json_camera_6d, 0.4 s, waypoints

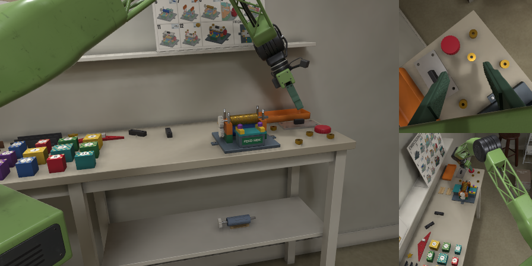R 357 -98 1107, 48 87 12, -24 26 -93, 63. Base. Camera 382, -5 -95 -32
{"arm": {"position": [0.357, -0.098, 1.107], "rotation": [0.843, -0.419, -0.337, -0.243, 0.263, -0.934], "gripper": 0.063}, "base": [0.000, 0.000, 0.000]}

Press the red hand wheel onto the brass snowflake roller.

{"arm": {"position": [0.407, -0.066, 1.123], "rotation": [0.637, -0.620, -0.458, -0.338, 0.309, -0.889], "gripper": 0.064}, "base": [0.000, 0.000, 0.000]}
